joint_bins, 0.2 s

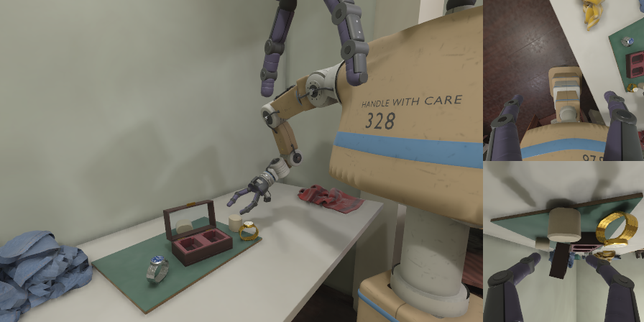R joints -14 82 -102 85 84 4 -7, 171 -559 95, 84 10 -53, -12 99 0, 73, tips 0 -45 146, 0 44 146. L joints 154 -13 -127 77 -47 71 -82, 346 17 466, 0 0 -100, 0 -100 0, 126, tips 0 75 146, 0 -74 147. Torso joints 588. Base. Camera 532 256 428, -42 -89 -18, -90 43 0

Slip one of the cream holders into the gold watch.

128 128 128 127 128 128 129 148 128 128 128 128 128 128 128 128 128 128 128 128 128 255 128 128 128 128 128 128 128 128 128 128
